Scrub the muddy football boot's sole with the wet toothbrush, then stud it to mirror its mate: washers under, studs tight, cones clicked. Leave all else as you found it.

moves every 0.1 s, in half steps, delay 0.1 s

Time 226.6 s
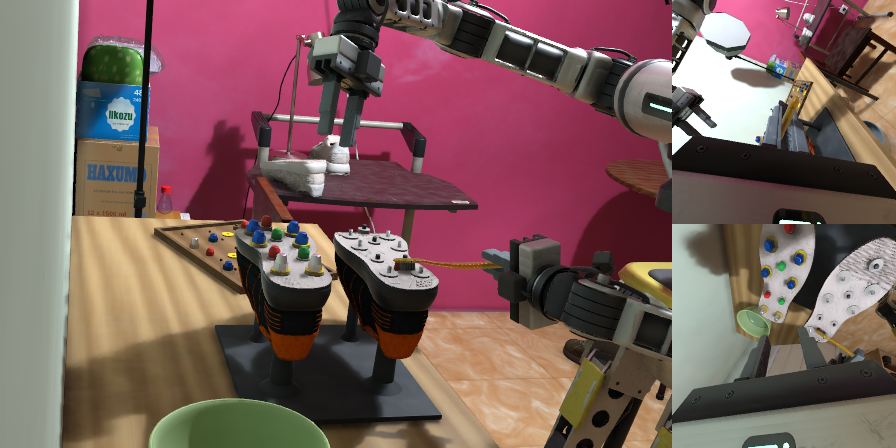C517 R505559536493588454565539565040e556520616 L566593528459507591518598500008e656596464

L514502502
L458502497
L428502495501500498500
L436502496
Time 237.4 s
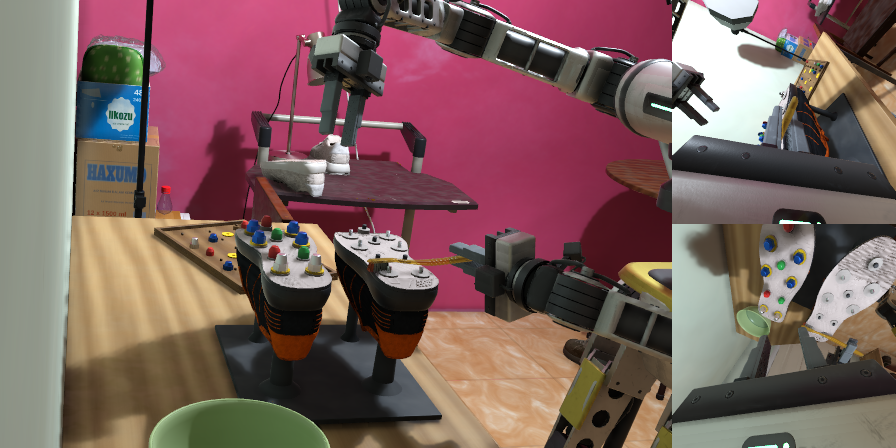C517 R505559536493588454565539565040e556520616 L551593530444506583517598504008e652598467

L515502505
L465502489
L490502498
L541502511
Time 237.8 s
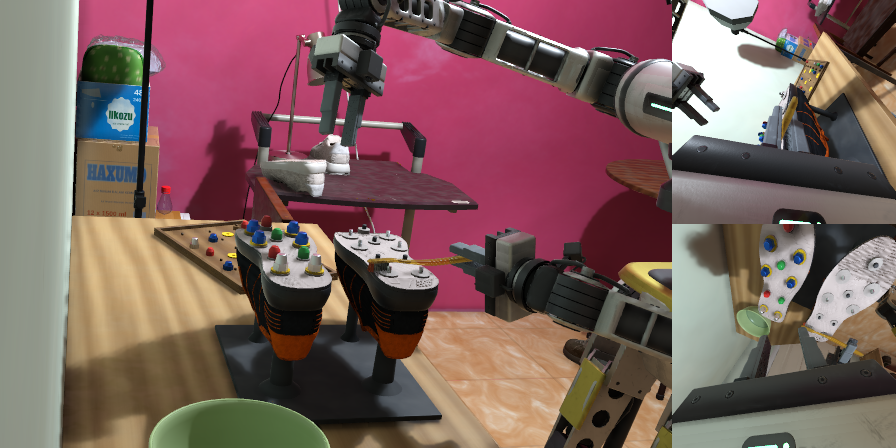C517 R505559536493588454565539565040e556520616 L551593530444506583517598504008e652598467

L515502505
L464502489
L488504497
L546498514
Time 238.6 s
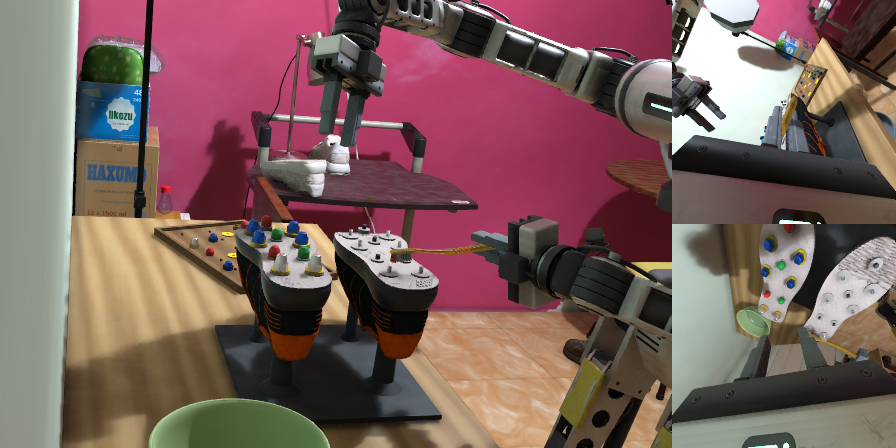C517 R505559536493588454565539565040e556520616 L559587532444507582518598504007e657595463

L552490477502500496500
L548496479
L529516489
L510532498
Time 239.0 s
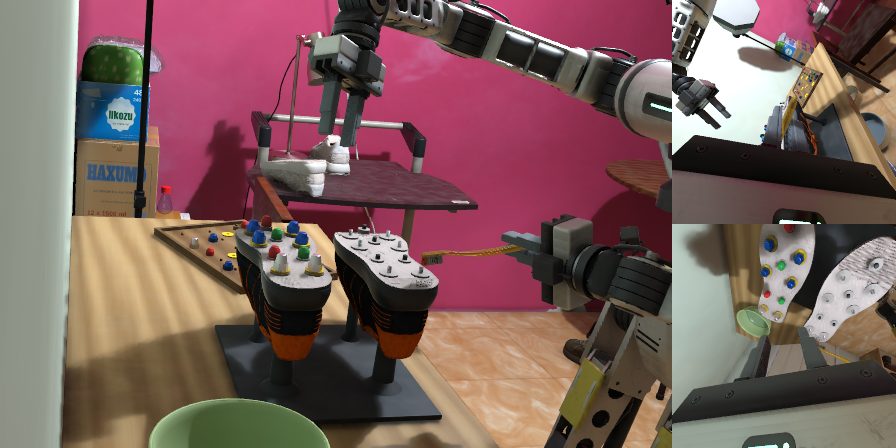C517 R506559536493588454565539565040e556520616 L570587527444508582520598504007e668590459

L500532500
L494524499
L467512490
L438506482
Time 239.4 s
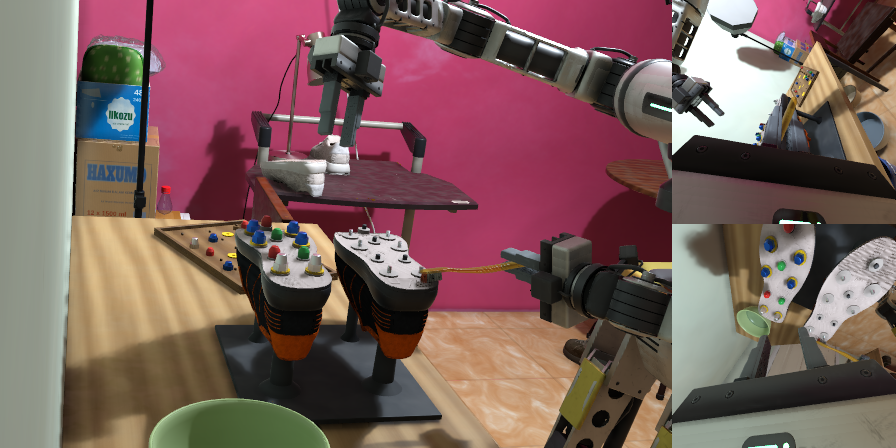C517 R506559536493588454565539565040e556520616 L569592527444507582519598505007e670593462

L424502478
L434500482502500496500
L493500497
L553502514
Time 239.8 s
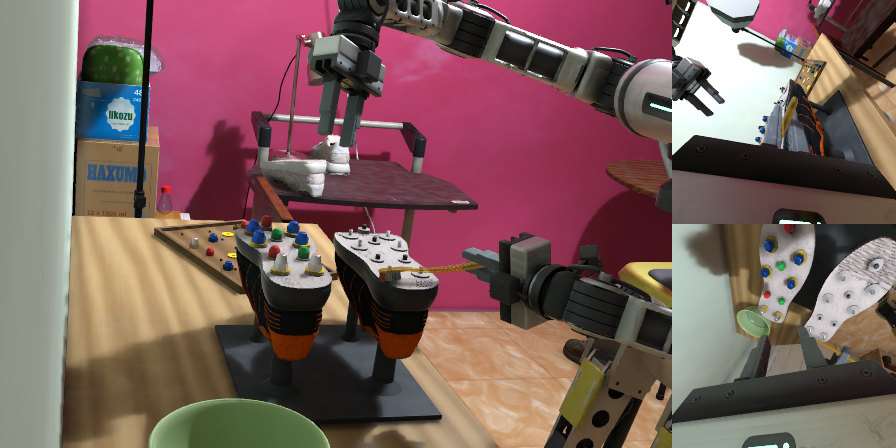C517 R505559536493588454565539565040e556520616 L555592523444507583520598505007e657596464

L580502522
L576502522
L546502515
L517500505
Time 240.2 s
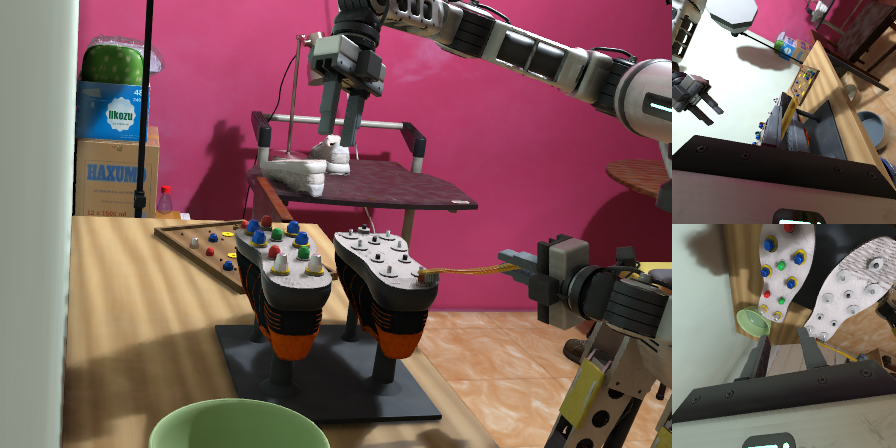C517 R506559536493588454565539565040e556520616 L570593527444507582520598505008e669593463

hold
hold
L502476501e494484480
L500456500
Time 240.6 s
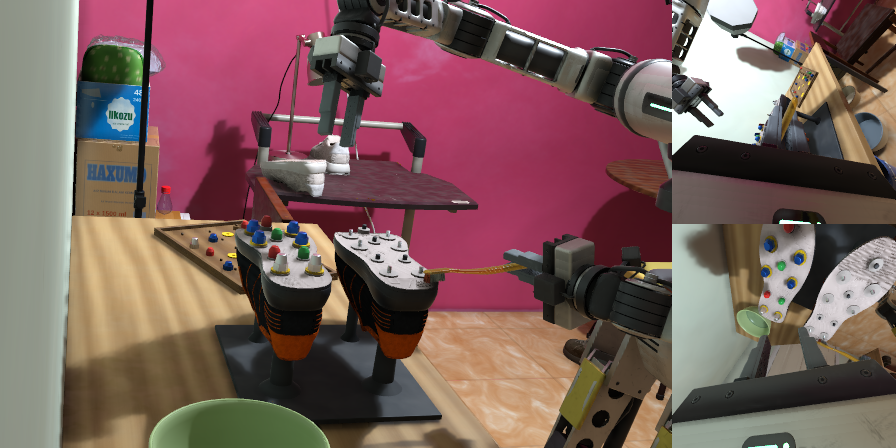C517 R505559536493588454565539565040e556520616 L571592527444507583521598505007e671593463

L498462499500504500500
L497486501500508500500
L497514501
L498532499501502503500
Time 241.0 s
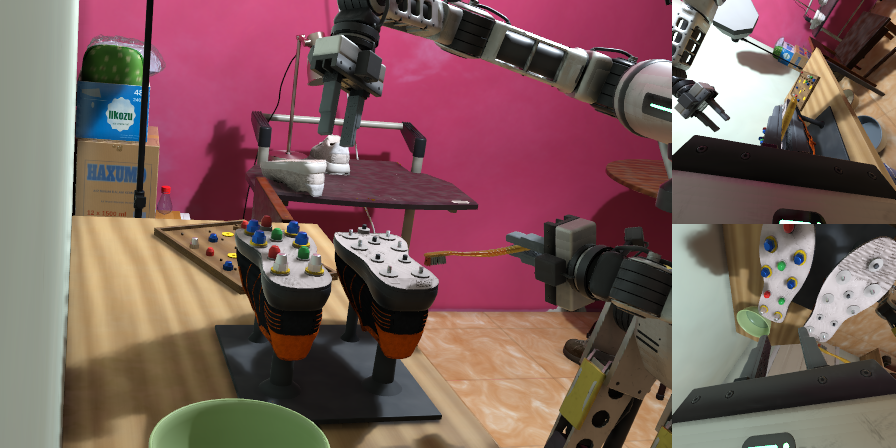C517 R505559536493588454565539565040e556521616 L570586527447508584521598504007e668589458

L500534500
L494524498
L467512490
L438506482
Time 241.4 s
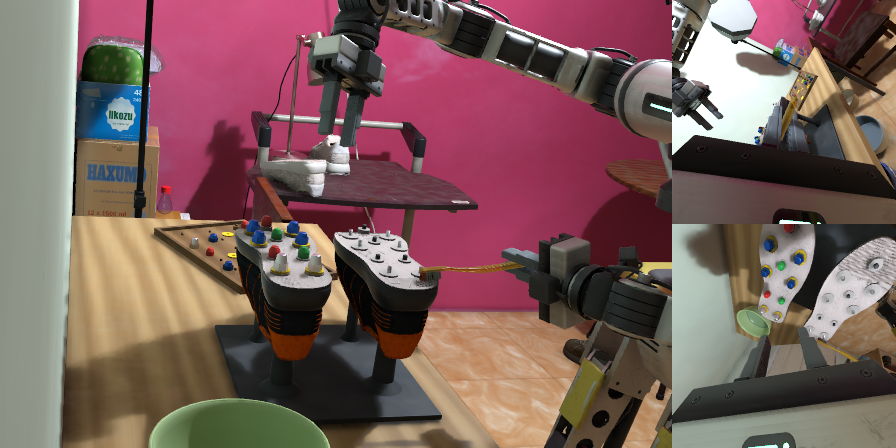C517 R506559536493588454565539565040e556520616 L569592527447507585520598504007e668593462

L424502480
L434502482500498496500
L491500496
L554502512
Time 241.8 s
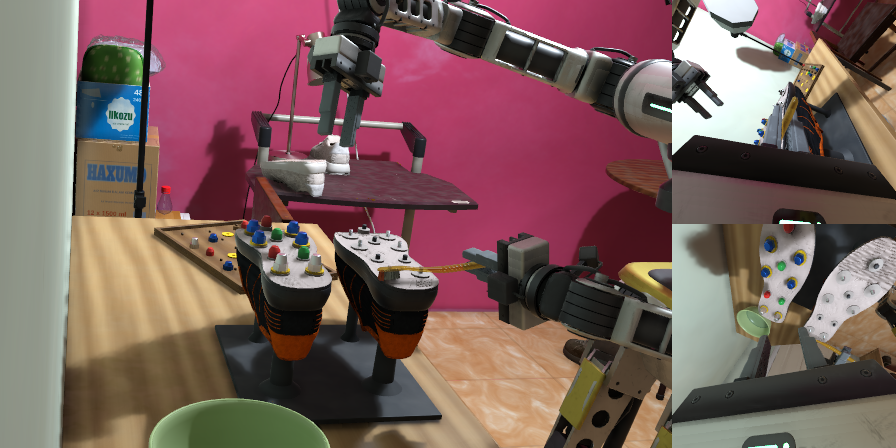C517 R505559536493588454565539565040e556520616 L556592523447507585520598504008e655595463

L584502523
L577500523
L517500505501502498500
L451502487
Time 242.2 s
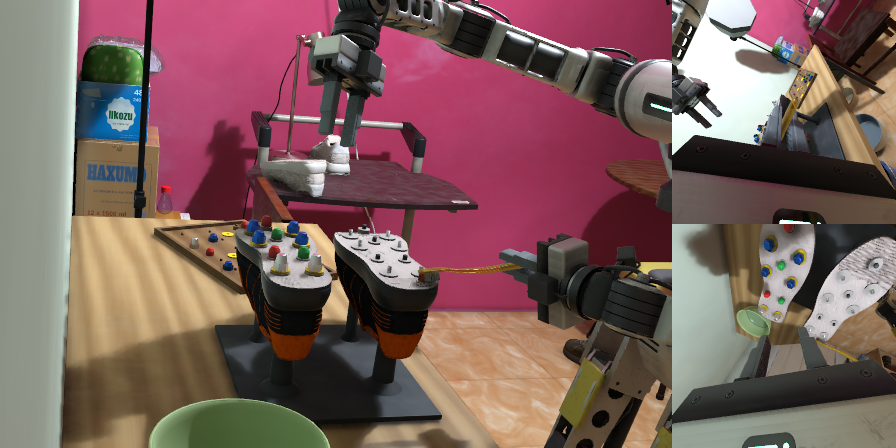C517 R506559536493588454565539565040e556521616 L570592527447508584521598504008e668593462

L418502478
L426502479500500500500
L486500496
L553500514
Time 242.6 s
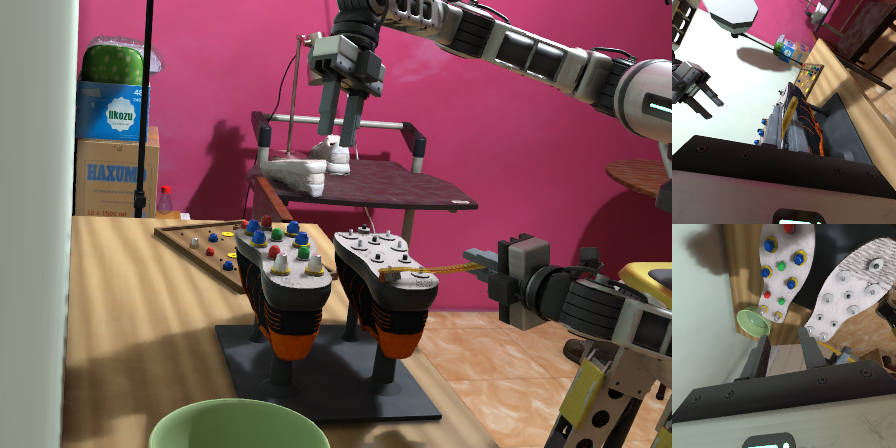C517 R505559536493588454565539565040e556520616 L555593523447507585520598504007e656596464

L584502523
L576500522
L515500505
L450502485
